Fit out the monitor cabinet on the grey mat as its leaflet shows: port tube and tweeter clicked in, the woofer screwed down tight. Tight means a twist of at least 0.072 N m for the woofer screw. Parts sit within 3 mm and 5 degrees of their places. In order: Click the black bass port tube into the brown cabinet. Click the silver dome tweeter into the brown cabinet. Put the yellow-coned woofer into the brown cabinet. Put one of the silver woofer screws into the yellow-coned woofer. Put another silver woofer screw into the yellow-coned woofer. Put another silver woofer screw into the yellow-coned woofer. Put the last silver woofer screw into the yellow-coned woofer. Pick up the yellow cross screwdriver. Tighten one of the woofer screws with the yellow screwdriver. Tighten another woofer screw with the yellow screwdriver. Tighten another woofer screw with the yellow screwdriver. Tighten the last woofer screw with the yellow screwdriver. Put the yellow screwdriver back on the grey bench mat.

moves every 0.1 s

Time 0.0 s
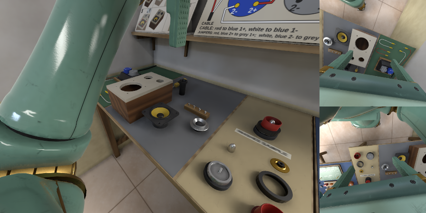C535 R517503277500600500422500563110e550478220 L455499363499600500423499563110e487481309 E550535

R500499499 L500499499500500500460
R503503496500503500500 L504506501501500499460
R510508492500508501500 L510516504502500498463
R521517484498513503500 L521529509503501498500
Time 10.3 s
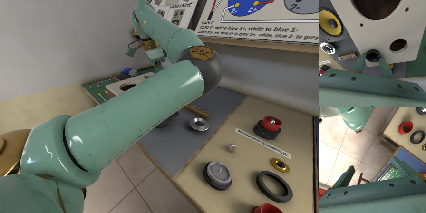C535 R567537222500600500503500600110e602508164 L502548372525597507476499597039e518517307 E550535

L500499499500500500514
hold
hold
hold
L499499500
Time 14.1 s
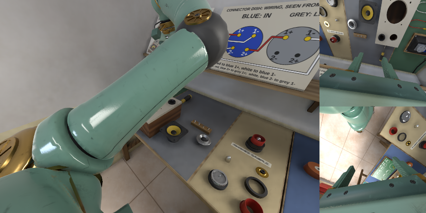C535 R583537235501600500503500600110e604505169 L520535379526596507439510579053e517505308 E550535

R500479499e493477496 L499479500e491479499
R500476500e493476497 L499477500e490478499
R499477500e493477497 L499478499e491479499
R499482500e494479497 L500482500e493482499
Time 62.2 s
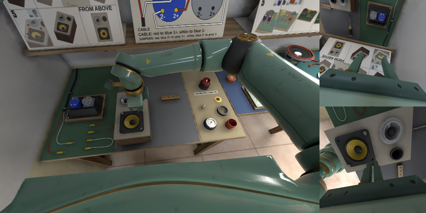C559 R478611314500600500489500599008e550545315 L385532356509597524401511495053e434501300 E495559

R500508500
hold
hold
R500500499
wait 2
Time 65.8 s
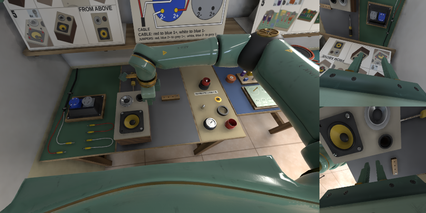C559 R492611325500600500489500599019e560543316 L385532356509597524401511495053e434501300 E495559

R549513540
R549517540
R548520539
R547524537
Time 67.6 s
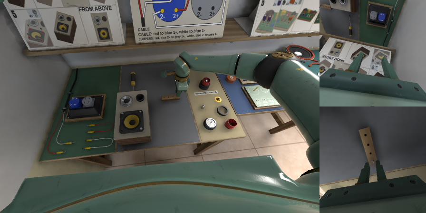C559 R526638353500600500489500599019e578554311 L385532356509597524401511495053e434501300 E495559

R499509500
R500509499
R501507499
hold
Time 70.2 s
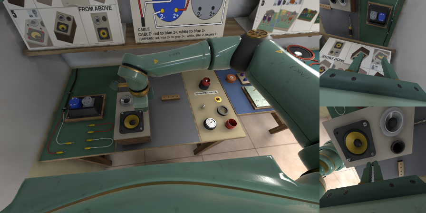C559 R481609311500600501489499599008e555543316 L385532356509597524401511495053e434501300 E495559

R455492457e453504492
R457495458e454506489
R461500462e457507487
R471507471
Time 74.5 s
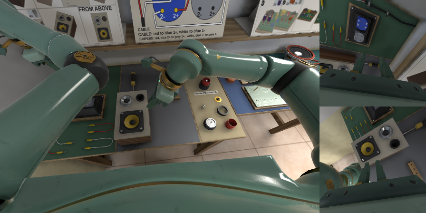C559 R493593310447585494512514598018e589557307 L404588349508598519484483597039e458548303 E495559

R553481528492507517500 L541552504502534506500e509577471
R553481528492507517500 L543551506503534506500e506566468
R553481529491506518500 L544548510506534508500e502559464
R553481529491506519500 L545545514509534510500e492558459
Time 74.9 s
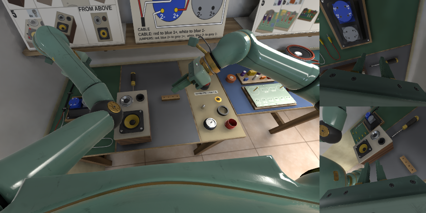C559 R515585323427568491516529594018e613558290 L422609353506598521535479591039e461577290 E495559

R552480528490506519500 L546542519510534511500e476554458
R551480528489506519500 L547542522511534513500e466544463
R544482524490505519500 L547540525511534514500e468529474
R535486519491504518500 L545536527510533515500
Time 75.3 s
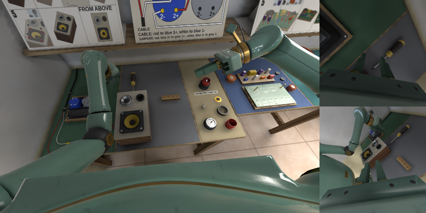C559 R535577333411545490514546588018e623557279 L442626362500594533578479560039e450594275 E495559

R522491512492503514500 L539528528509530515500
R510495506494502509500 L531522528509527515500
L524514527508525514500
R500499500 L518509525506522513500
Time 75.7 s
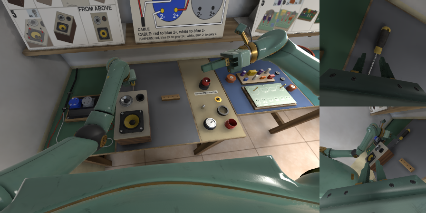C559 R539575336407535489510554584018e623558277 L455634371496590542596492527039e444594277 E495559

L512505520504515509500
L506502515502508505500
L501499509501503502500
L499498504
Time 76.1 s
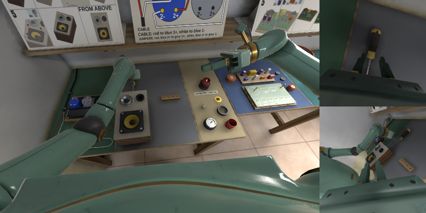C559 R539575336407535489510553584018e623558277 L459636377495589546599500511039e444589282 E495559

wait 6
L499499500
hold
hold
hold
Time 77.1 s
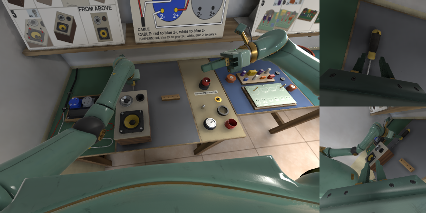C559 R539575336407535489510553584018e623558277 L458636378494589546599500512039e443589282 E495559

L498504501501500500500
L497508502
L497512504
L498513506
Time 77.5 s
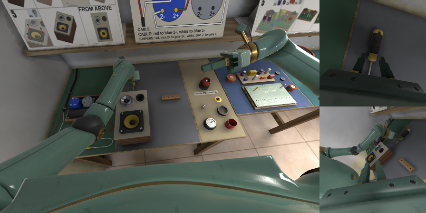C559 R539575336407535489510553584018e623558277 L457639379494588547599500512039e443589283 E495559

L499513507
L500511506
L500506504
L499503501
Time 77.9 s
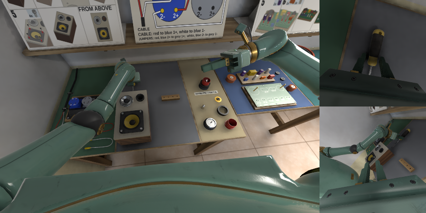C559 R539575336407535489510553584018e623558277 L457644381494588547599500512039e443585286 E495559

L499501500
hold
hold
L500499500500500500461
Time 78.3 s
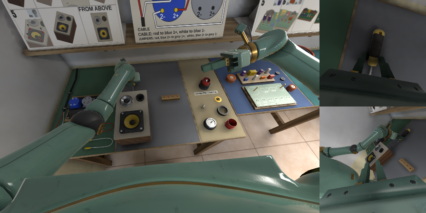C559 R539575336407535489510553584018e623558277 L457645382494588547599500512039e443585286 E495559

hold
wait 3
L500500499
hold
hold
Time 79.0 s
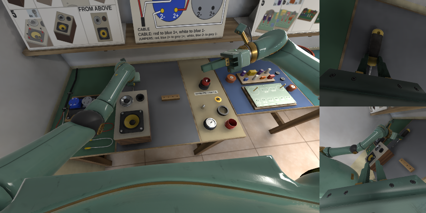C559 R539575336407535489510553584018e623558277 L457644382494588547599500512026e443585286 E495559

R498498496502499501532 L499495499
R496496492504498501500 L496491499
R493492485506498501500 L485492498501499499500
R491488479507497501500 L474498496502498498500
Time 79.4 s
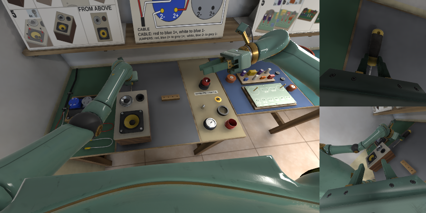C559 R537573332407534489508548587050e624558276 L453642381495588547599499513026e441587285 E495559

R488484473508497501500 L466500494502499496500
R486482470509497501500 L466498492501500494500
R487484472508497501500 L467496488501503494500e477512484
R489486476507497501500 L470493485501507494500e477512482
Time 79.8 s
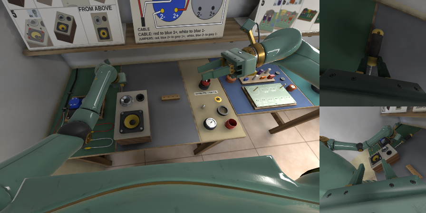C559 R532566320407534490503537593050e628555271 L439641377503587549599491510026e432592279 E495559

R491489481506497501500 L474487481501508494500
R493491485506497501500 L479481476502508493500
R496494489504498501500 L488477472502509493500
R498496493503499501500 L499473470502509493500
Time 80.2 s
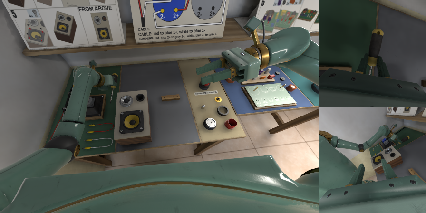C559 R529563315407534489500530595050e630553269 L432633367517585551598481498026e422597269 E495559

R499498497502499500500 L512467466502511493500
L522462463501512493500
L528463465500513495500e496506486
L532466469500514496500e499503493
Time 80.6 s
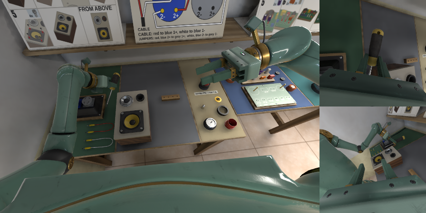C559 R529563314407534489499529596050e630553269 L440618352532581548595474481026e418601260 E495559

L536467470499516497500e498500499
L540467468498519498500
L545465467498523499500
L549464466498526499500
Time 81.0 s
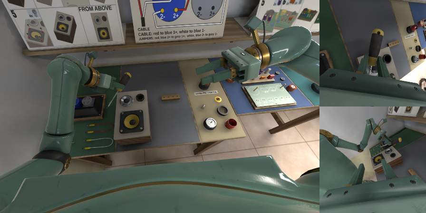C559 R529563314407534489499529596050e630553268 L457604339546581536585472455026e415600261 E495559

L552463466497528499500e493483526
L553464466497531498500e498480531
L554464467499533497500
L555465468500533495500
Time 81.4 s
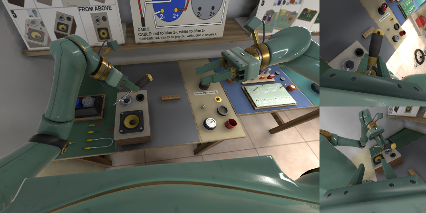C559 R529563314407534489499529596050e630553268 L479589325559580511556470423026e414592272 E495559

L555466469501533492500
L555467470502533489500e530490524
L548472475503528488500e535497516
L538478480504522488500
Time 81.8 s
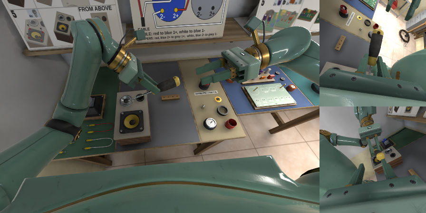C559 R529563314407534489499529596050e630553268 L498578315569572488518467407026e424587282 E495559

L525485487504515491500
L514491493503509494500
L506496497502504497500
hold
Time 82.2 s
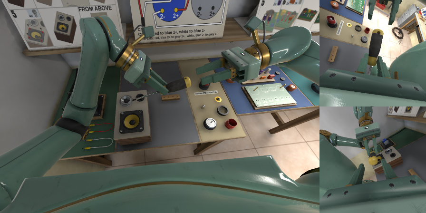C559 R529563314407534489499529596050e630553268 L505573311573566481501471404026e431588283 E495559

hold
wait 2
R496502498
R490506497
R484509496
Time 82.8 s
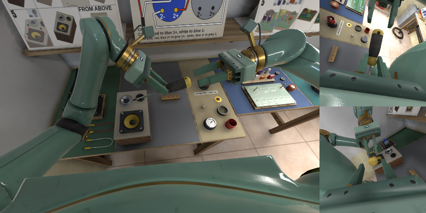C559 R526565314407534489499529596050e629554269 L505573311573566481501471404026e431588283 E495559

R480510496
R474511496
R470512496
R472510496
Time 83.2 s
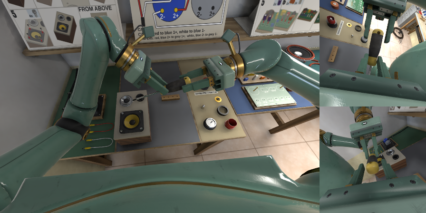C559 R515570312407534489499529596050e624560274 L505573311573566481501471404026e431588283 E495559

R479507497
R487504498
R494502498
R498501499
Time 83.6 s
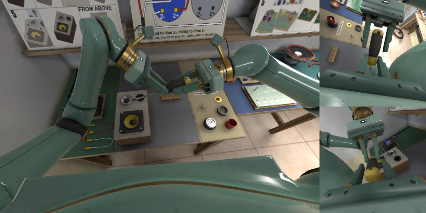C559 R510571311407534489499529596050e621563278 L505573311573566481501471404026e431588283 E495559

hold
hold
R500499500500500500460
R500499499500500500460
R500499499500500500460
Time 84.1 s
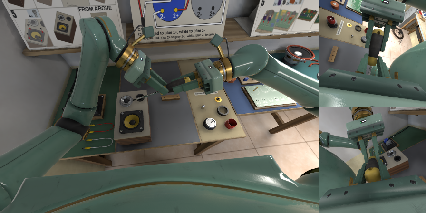C559 R510571312407534489499529596032e621563278 L505573311573566481501471404026e431588283 E495559

hold
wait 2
L500500500500500500514
hold
hold
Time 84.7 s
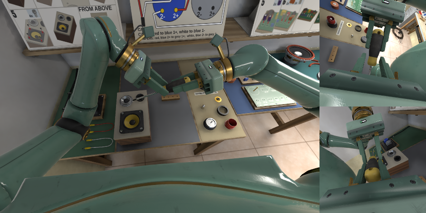C559 R510571311407534489499529596032e621563278 L505573311573566481501471404040e431588283 E495559

hold
L496496500
L489490502
L481484504499500500500
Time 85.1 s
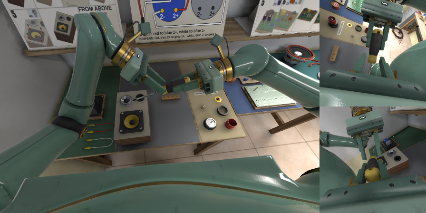C559 R510571311407534489499529596032e621563278 L502571312573566481501471404040e429586284 E495559

R499500500 L473482506498499501500
R499500500503499498500 L463488508497497501500
R497500500509497495500 L452500509495495501500e463494491
R492499501518492490500 L445513508494495501500e462501482
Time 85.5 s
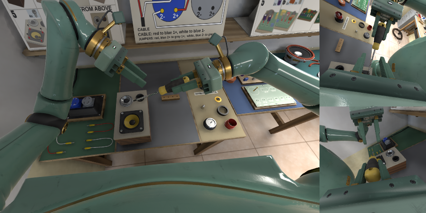C559 R509572312409540489497520598032e620562279 L485568316573566481506466406040e416581285 E495559

R484497502526487485500 L443523508494495502500e463504477
R477494504531482481500 L443529508494495502500
R473492505532479480500 L444532508494495502500
R471491506530477479500 L445533507494496502500
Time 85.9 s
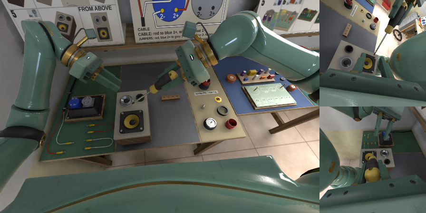C559 R500569314427567490470481594032e609554296 L462580319573565481514458410040e401583274 E495559

R470491506528475479500 L445533507495496502500
R470490506526472479500 L446533506495495502500
R470491506523470478500 L447534506495495502500e486500484
R471493506520468478500 L452531506495495502500e491499489
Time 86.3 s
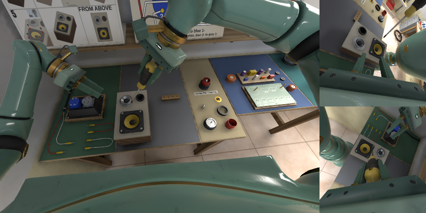C559 R489567316452587493433468567032e585535313 L442592322573565481520453414040e393583266 E495559

R472495506517467478500 L459526505495496502500e493497494
R476500505514466478500 L470519503496496502500
R482508504511467479500 L481513502496497502500
R489513502508471482500 L491507501498498502500
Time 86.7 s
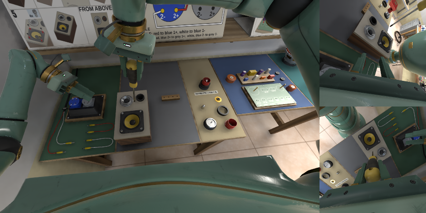C559 R479568319485599497403486520032e559516315 L428601324573565480525447419040e390582264 E495559

R496514501505478486500 L497502500
R500513501502486491500
R501512500501493496500
R500509500 L501500500
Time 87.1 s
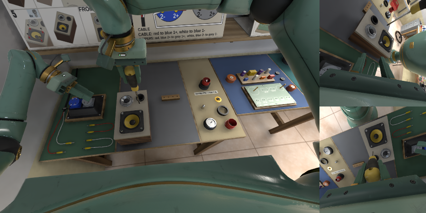C559 R477574320501600500400501497032e549514314 L427602324573566481526447419040e390582264 E495559

R500504499
hold
hold
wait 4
L501500500
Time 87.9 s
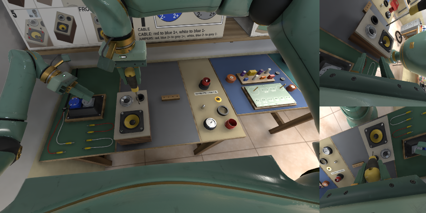C559 R477575319500600500400500496032e549514314 L427602324573566481526447419040e390582264 E495559

hold
hold
hold
R502502495500497500500
R503504490500494500500
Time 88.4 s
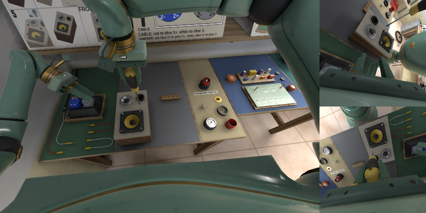C559 R478575319500600500400500495032e550514314 L428602324573566481526447419040e390582264 E495559

R503507489500493500500 L501499499
R502509491500494500500
R501508495500496500500
R501506498
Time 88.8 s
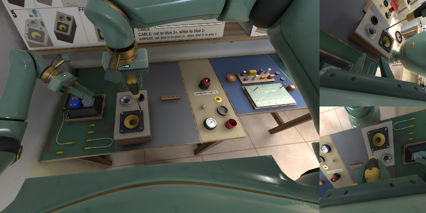C559 R478579315500600500401500486032e550516314 L428602324573566481526447419040e390582264 E495559

hold
hold
R500499500
hold
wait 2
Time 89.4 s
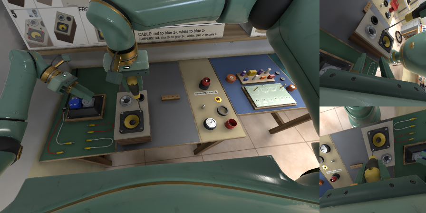C559 R478580315500600500401500486032e551516314 L428602324573566481526447419040e390582264 E495559

R500502497
R499505495
R500506496
R500505498
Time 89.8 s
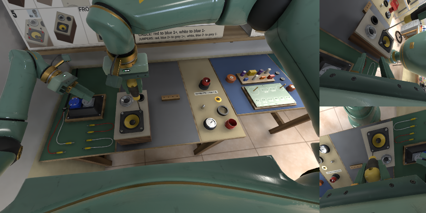C559 R478581314500600501401500486032e550517315 L428602324573566481526447419040e390582264 E495559

R501507499
R501509499
hold
hold
R501503500
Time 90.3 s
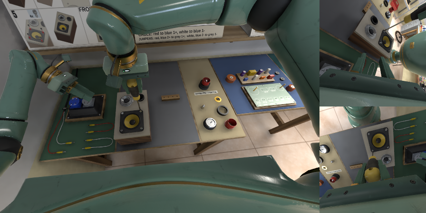C559 R478581315500600501401500486032e550517315 L428602324573566481526448419040e390582264 E495559

R501498500
R501493500
R501488500
L500499499
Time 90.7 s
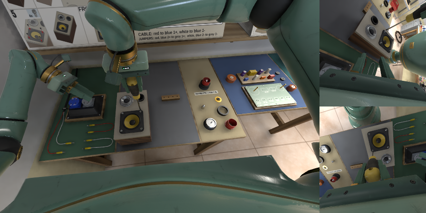C559 R478578314500600500401500486032e551516314 L428602324573566481526447419040e390582264 E495559

R500496500
hold
hold
hold
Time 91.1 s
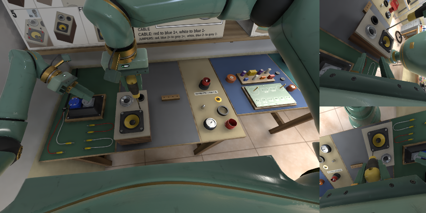C559 R478578315500600500401500486032e551515314 L428602324573566481526447419040e390582264 E495559

R500502497
R499504496
R500505497
R500505498
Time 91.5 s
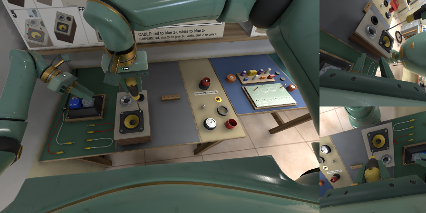C559 R478579314500600500401500486032e550516314 L428602324573566481526447419040e390582264 E495559

R500505499
R500505500
hold
hold
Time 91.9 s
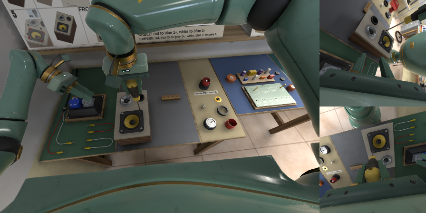C559 R478581314500600500401500486032e550517315 L428602324573566481526447419040e390582264 E495559

R500502499500524501500
R500502499501549501500e502513503
R499502499500560501500
R499502501500561501500
